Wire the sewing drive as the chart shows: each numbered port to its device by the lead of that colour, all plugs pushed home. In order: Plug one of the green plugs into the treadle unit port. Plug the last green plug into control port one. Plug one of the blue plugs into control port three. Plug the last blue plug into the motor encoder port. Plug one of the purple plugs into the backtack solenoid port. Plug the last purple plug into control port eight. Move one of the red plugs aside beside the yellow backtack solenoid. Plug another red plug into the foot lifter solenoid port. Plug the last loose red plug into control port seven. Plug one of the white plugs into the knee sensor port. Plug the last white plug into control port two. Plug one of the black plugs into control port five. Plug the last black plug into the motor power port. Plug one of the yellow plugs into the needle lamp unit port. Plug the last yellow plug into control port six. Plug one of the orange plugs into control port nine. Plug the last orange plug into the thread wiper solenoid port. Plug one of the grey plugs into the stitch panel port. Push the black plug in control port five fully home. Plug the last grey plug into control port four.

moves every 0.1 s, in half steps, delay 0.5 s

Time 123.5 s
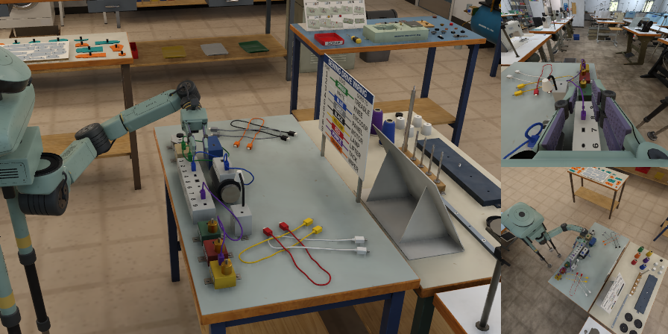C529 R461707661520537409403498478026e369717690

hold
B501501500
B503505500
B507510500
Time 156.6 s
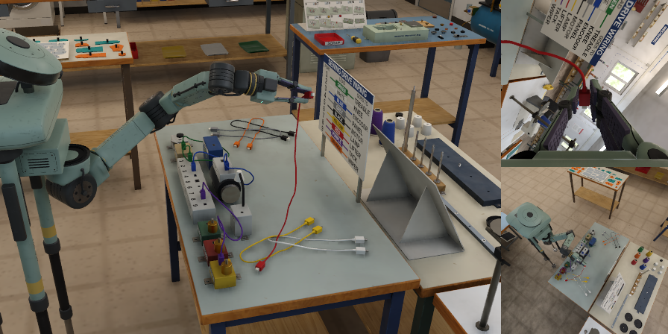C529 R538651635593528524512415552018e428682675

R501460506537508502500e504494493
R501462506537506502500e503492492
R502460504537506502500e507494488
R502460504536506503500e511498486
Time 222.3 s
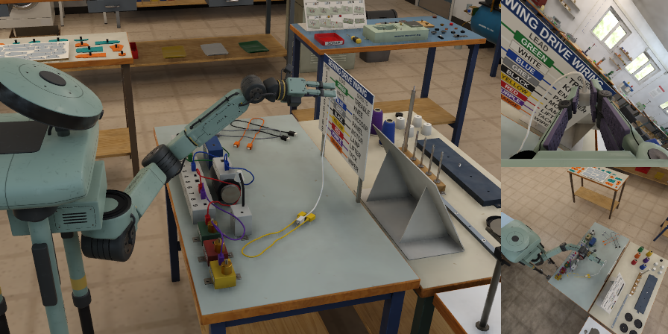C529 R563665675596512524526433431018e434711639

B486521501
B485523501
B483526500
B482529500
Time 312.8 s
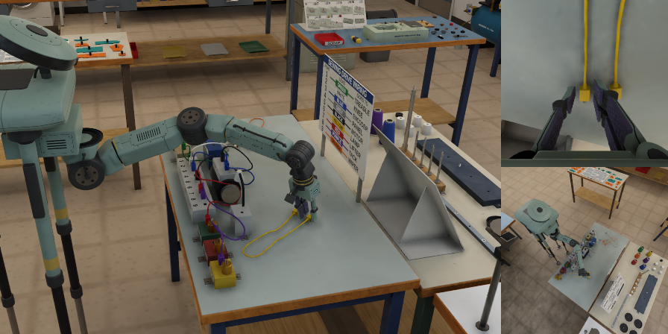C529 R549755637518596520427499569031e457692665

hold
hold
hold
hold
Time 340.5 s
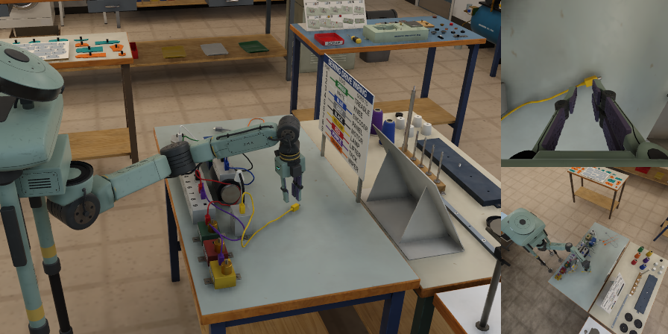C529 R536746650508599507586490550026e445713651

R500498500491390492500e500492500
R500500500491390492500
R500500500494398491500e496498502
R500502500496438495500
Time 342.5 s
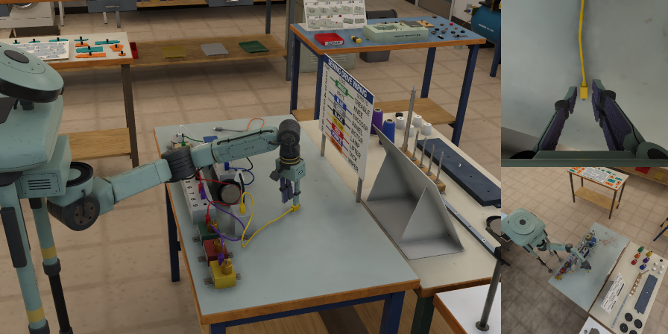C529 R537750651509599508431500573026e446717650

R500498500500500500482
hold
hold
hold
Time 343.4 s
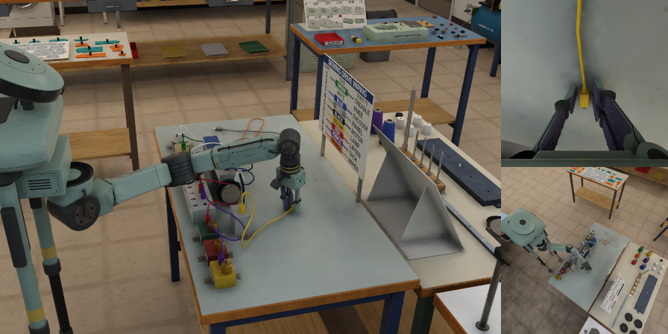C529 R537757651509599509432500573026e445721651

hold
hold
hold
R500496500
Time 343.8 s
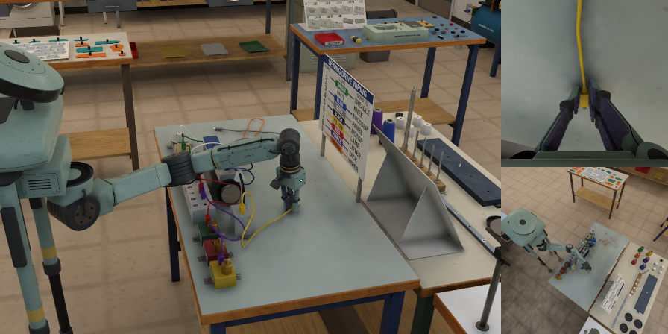C529 R537757651509599509432500573014e445721651

R500480500
R500460500
R498434499
R499416502e510444487
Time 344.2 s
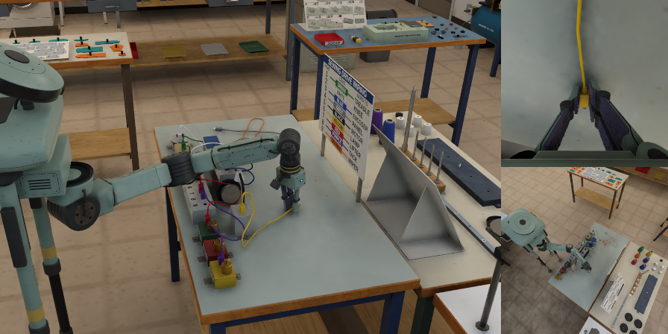C529 R537757651509599509432500573014e445721651

R500404500e509436482
R500404500e513438475
R500408500e511438471
R500404500500500500500
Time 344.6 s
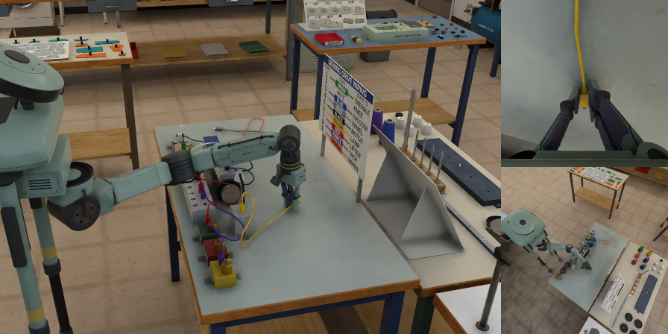C529 R537752651509599508432500573014e446719650

R500404500
R500412500
R500446500
R498482499
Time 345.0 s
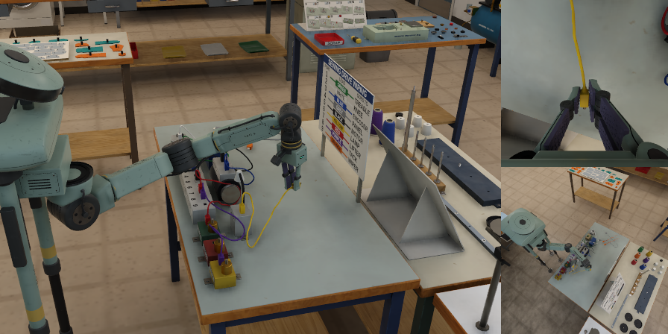C529 R537733651509599508432500573014e448707646

hold
hold
R500500500
R502500501502516501500
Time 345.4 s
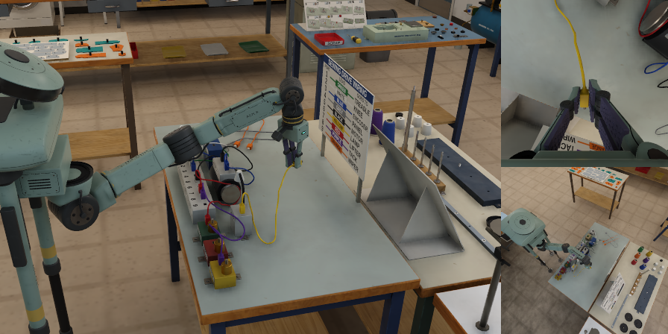C529 R537713652509599508432501573014e451692637

R502500501504558505500
R500500500509594508500
R501500498511608509500
R500500500511606509500e497492501
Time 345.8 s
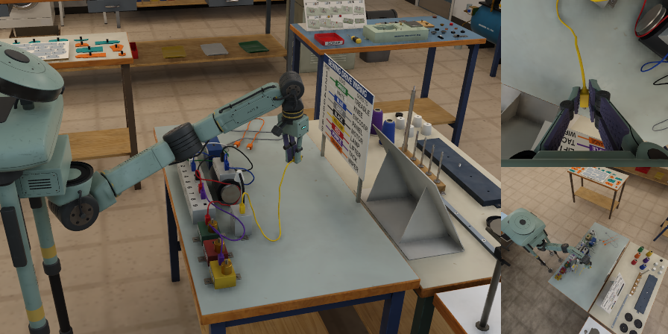C529 R537711651509599508432500573014e451691636

R500500500509608508500
R500500500509608508500
R500500500510610511500
R500500500511610509500
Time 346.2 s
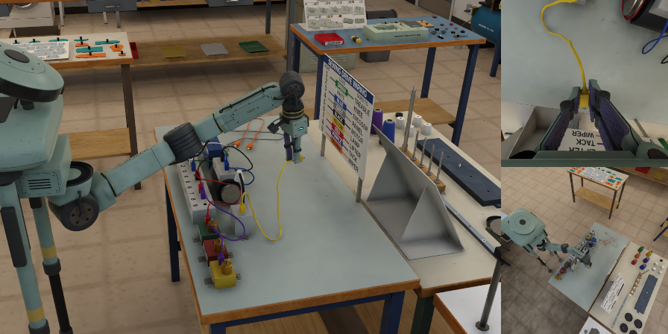C529 R537711652509599508465496594014e451690635

R500500500511610509500
R499500502509590508500e496494502
R500500500504550505500
hold
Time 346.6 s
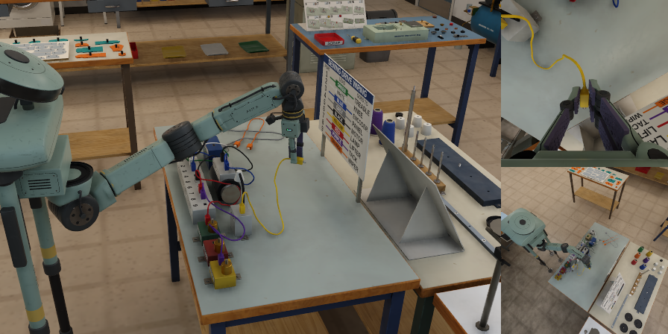C529 R537711651510599508543489589014e451690636

hold
hold
B495503500
B485507500
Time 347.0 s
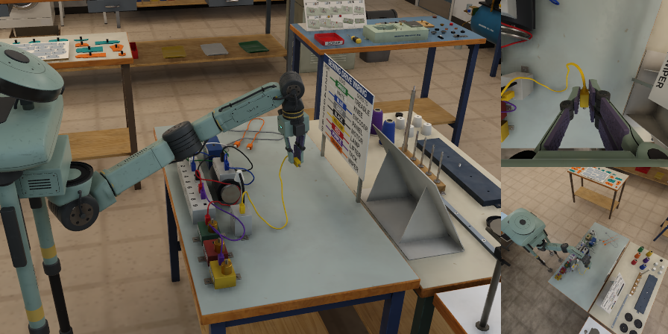C529 R537711652509599508594489532014e451689635

B472513499
B460518499
B451522499
B446525499
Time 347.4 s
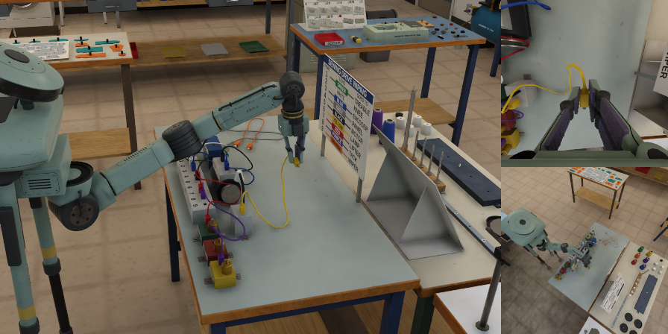C529 R537711651509599508596489526014e451689635

B444526499
B444526499
B447524499
B454521499
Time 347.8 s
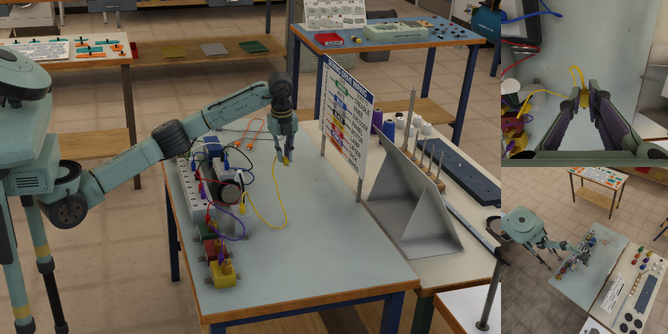C529 R526711654509599508596489526014e440689638

B465516499
B476511500
B489505500
hold
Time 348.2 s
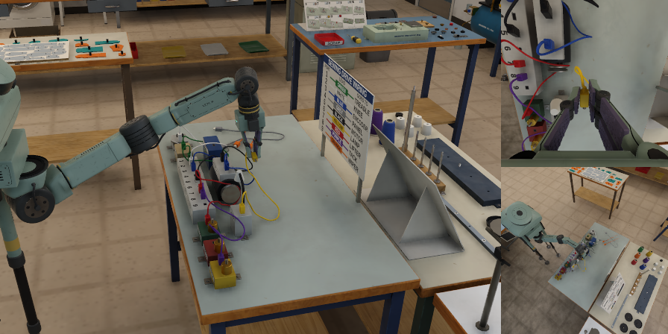C529 R501711661509599508596489526014e414689645

hold
hold
hold
hold
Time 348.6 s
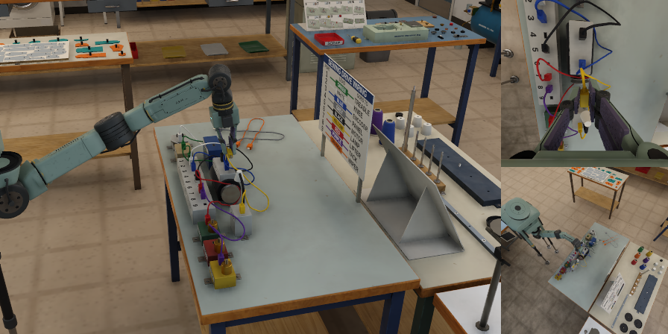C529 R483710665509599508596489526014e397689650

hold
R493496500505512492500
R483494501509524482500
R477498502508528479500
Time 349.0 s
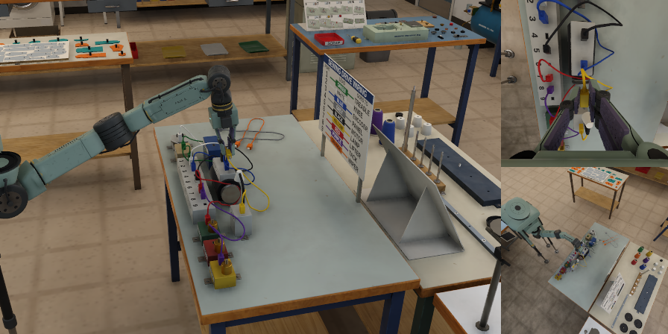C529 R483711665509599508596489526014e397689649

R478502501510528480500
R481504500512530481500
R480504502513528482500
R478506501514528481500
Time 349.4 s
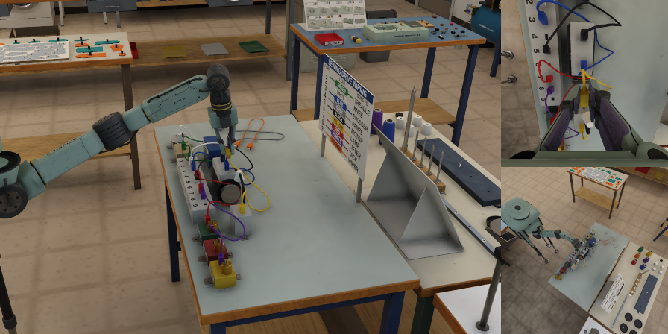C529 R483710665512599509597487522014e395690653

R478508501516528482500e445526546
R480508502516526482500
R479506499518526483500
R479508499519526481500
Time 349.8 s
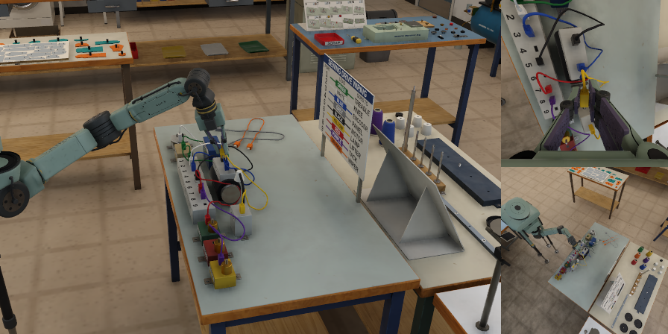C529 R478710665529595513596471500014e383697670

R478506501521524482500
R480506502522524483500
R480506502522524483500
R478508501523522481500
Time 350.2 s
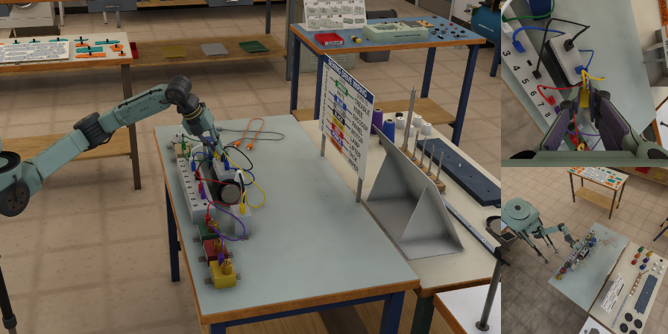C529 R474712666545587517588459477014e371703680

R478508501525520483500
R479508499526520485500
R479506499526520485500
R480506502525518483500e445528513
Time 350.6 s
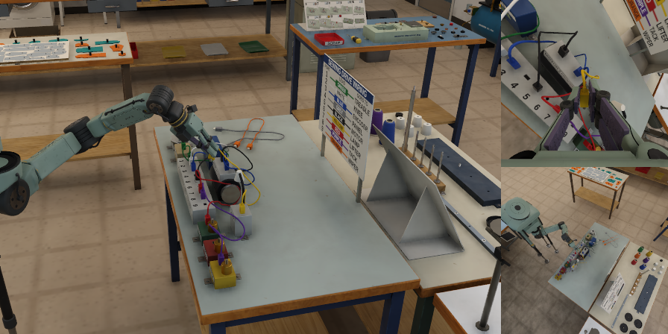C529 R469713666560577520575453455014e361710687

R478506501528518482500
R478506501528516485500
R479506499528514485500
R481508500529514483500
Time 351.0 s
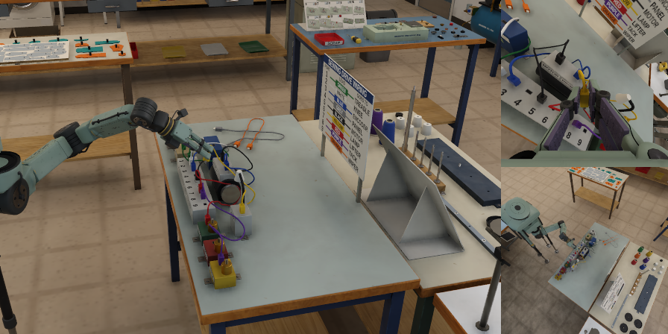C529 R465715666573564522560454435014e350717691

R478508501531514484500
R478508501531512484500
R478510501531510484500
R479516499531510484500
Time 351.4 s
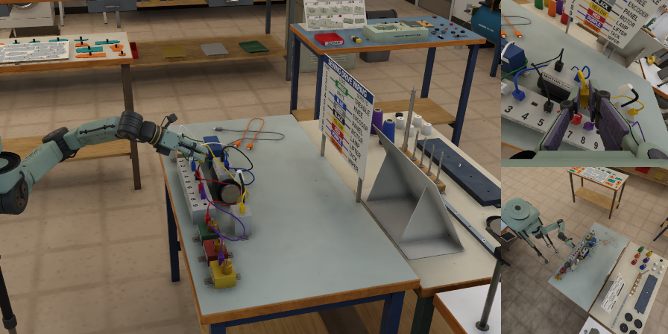C529 R460716666584550524545463419014e338723694

R479526499531508484500
R481552500527506486500
R486576500521504489500
R494566499511502493500
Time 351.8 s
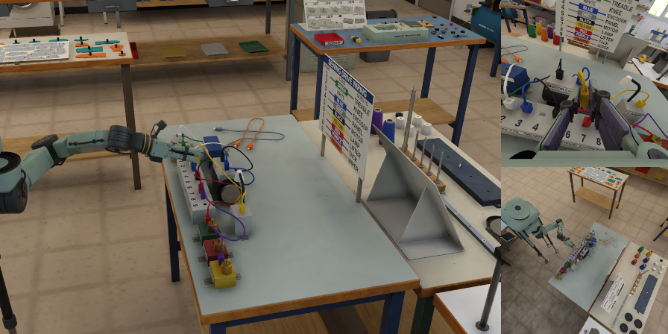C529 R455718666591533525533478408014e328731694

R499542497
R512520503
R525512509
R530506509
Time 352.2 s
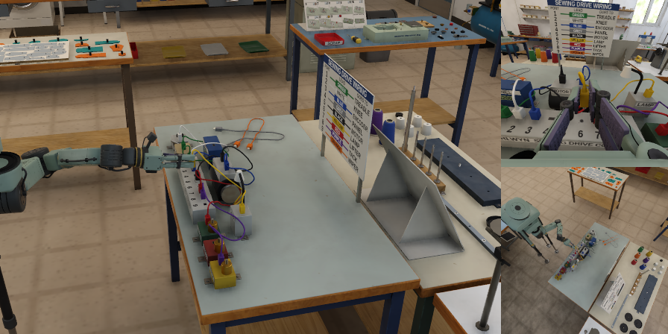C529 R451724666595517525526495404014e317742692

R525502506
R515500502
hold
hold
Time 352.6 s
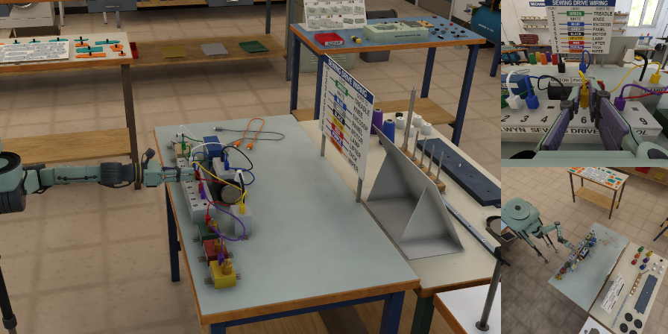C529 R451734666596512525525499403014e314753688

hold
hold
hold
hold
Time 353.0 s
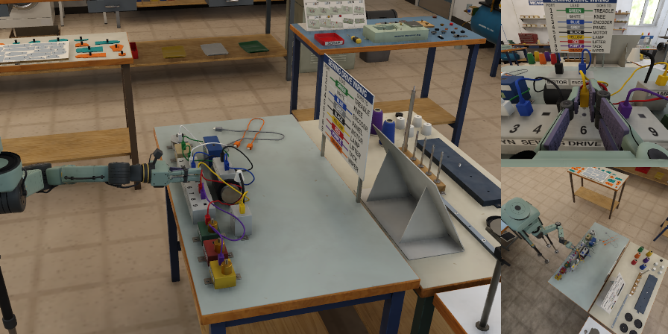C529 R456735667596513525525499403014e318752688

R502500501
hold
hold
hold
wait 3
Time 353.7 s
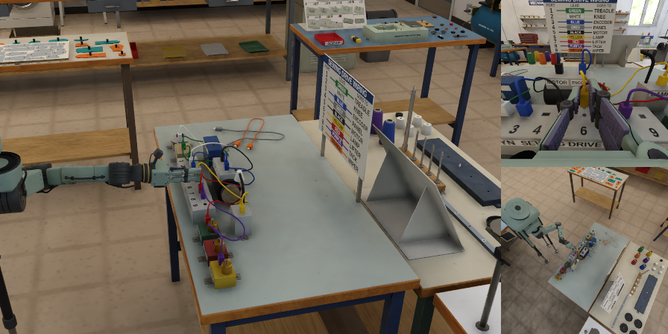C529 R456735667596513525525499403014e318752688

R500508500
R498516499499500497500
R498518499
R498514499
R500510500
R500510500
R500512500
R500514500
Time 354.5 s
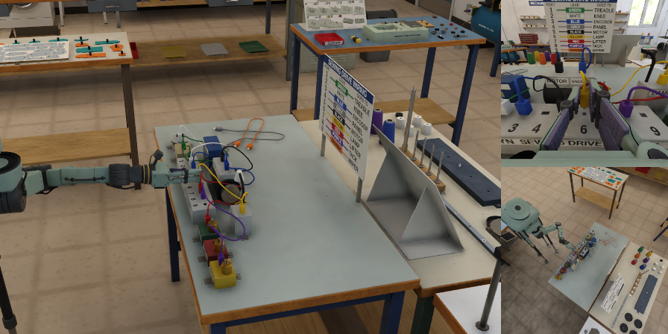C529 R456737667596512525525499403014e318754688

R502520501498500503500
R502522501499500506500
R502526501497500508500
R502528501e499502497
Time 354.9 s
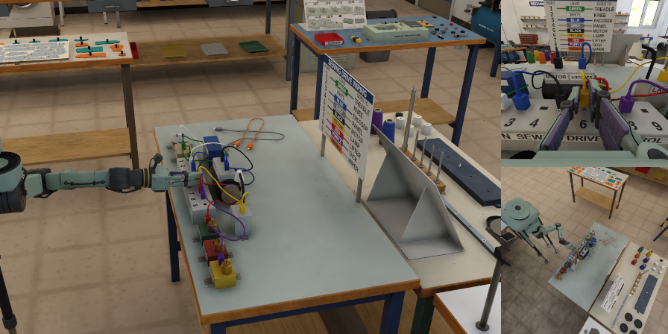C529 R456739667596511525525499403014e317756686

R500524500497500508500e499500497
hold
hold
hold
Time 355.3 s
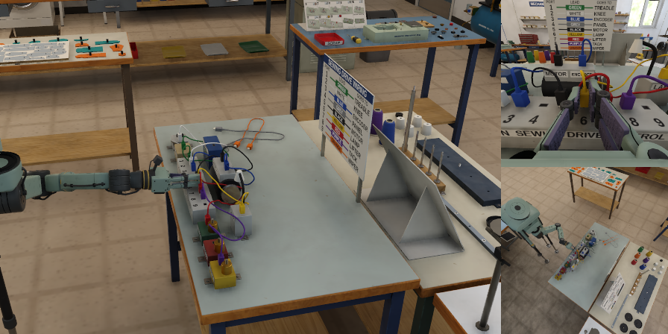C529 R456741667596511525525499403014e317757686

R500510500498500503500
R500500500500500500500
R500498500
R500496500
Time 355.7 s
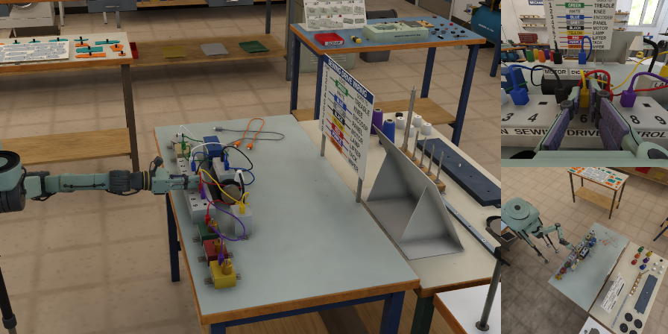C529 R456742667596512525525499403014e316758685

hold
hold
R500498500501500498512
R500500500
hold
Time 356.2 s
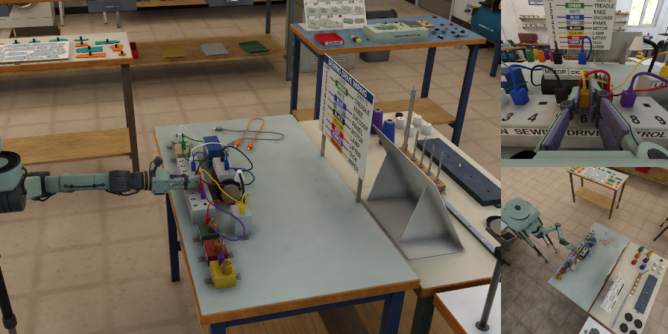C529 R456742667596512525525499403014e316758685

hold
hold
hold
hold
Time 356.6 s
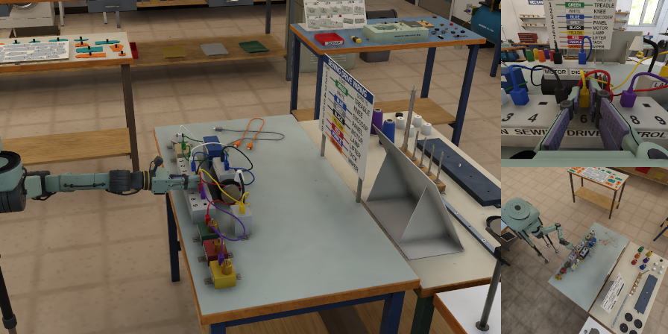C529 R456742667596512525525499403016e316758685

hold
R474474493496500502500
R452446487492500505500
R461428490486498510500
R486420496479498518500
R498416499475498522500
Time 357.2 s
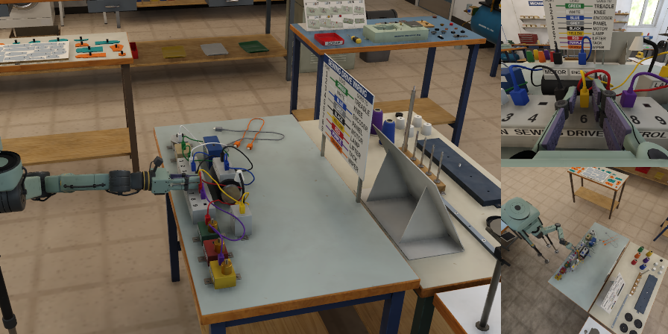C529 R456742667596512525525499403026e316758685

R498422499476498520500e530398523
R499452497484498511500e523444509
R501484498
R502500501500500500500
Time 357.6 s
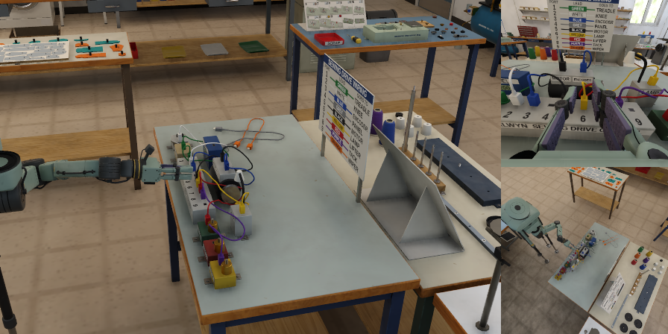C529 R449730666595519524526493404026e313749689

hold
hold
B501501500
B502504500
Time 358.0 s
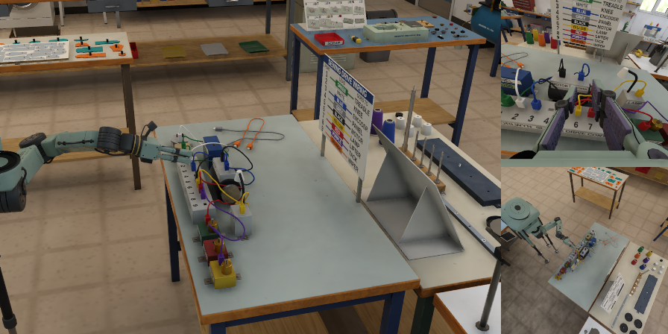C529 R449717665592533522529483406026e319728694

R500500500 B503508500
B504511500
B506514500
B507517500
B508519500
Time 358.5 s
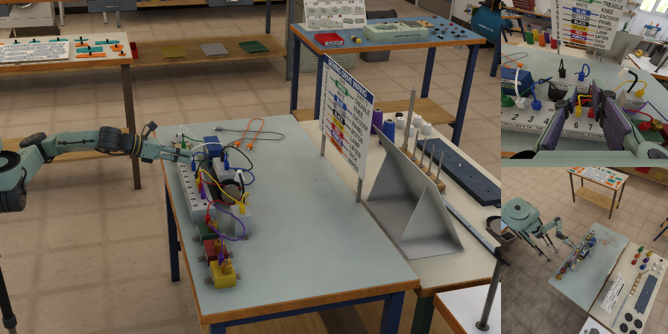C529 R449717666592533522528483406026e319728694

B508522500
B509525500
B511528500
B512530500
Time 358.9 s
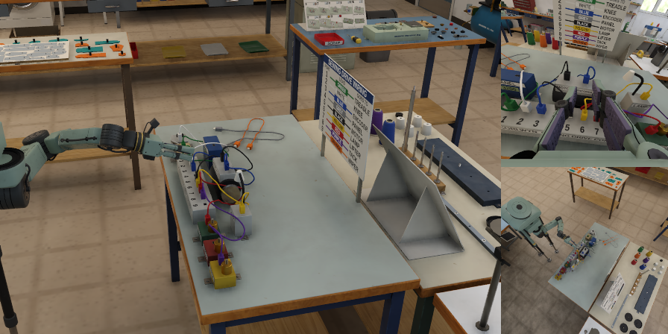C529 R450717671592533522529483406026e320728699

B512532500
B513534500
B514536500
B515538500
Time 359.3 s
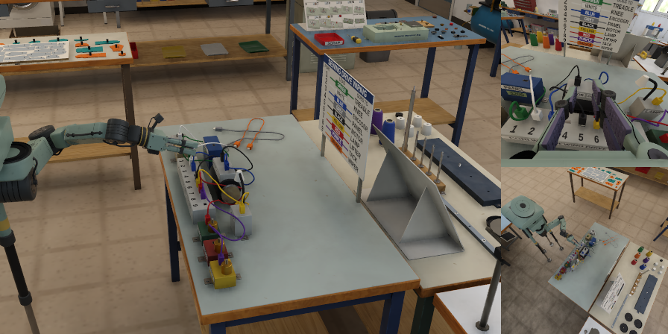C529 R453717681592533522529483406026e322728709

B516540500
B516541500
B517543500
B517544500
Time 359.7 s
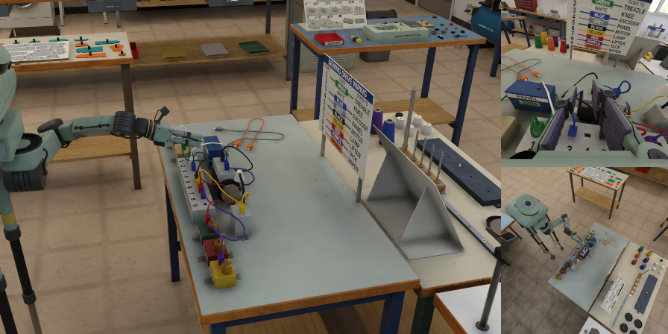C529 R456717696592533522529483406026e325728723

B517544500
B517544500
B518546500
B518546500
